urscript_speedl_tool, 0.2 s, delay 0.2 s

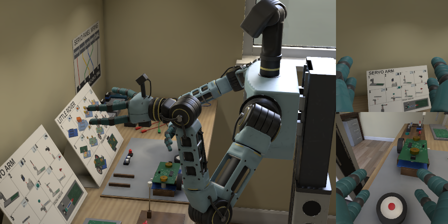R 56 893 1884, 11 33 -94, -99 1 -11, 73, tips 19 -45 131, 19 44 131, -19 45 131, -19 -45 131. L -160 494 1277, -93 7 37, 37 -3 93, 112, tips 19 66 131, 19 -66 131, -19 -66 131, -19 66 131. Base. Camera 980, 0 37 93, 100 0 0

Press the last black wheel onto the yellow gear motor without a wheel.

speedl(in_tool([-0.003, 0.001, -0.001, 0.00, 0.02, 0.01]), a=5) # right
rq_move(87) # right
set_thumb([0.000, 0.000, 0.000]) # right
set_index([0.000, 0.000, 0.000]) # right
set_middle([0.000, 0.000, 0.000]) # right
set_ring([0.000, 0.000, 0.000]) # right
speedl(in_tool([0.000, 0.000, 0.000, 0.00, 0.00, 0.00]), a=5) # left
rq_move(0) # left
set_thumb([0.000, 0.000, 0.000]) # left
set_index([0.000, 0.000, 0.000]) # left
set_middle([0.000, 0.000, 0.000]) # left
set_ring([0.000, 0.000, 0.000]) # left
set_base([0.000, 0.000, 0.00])
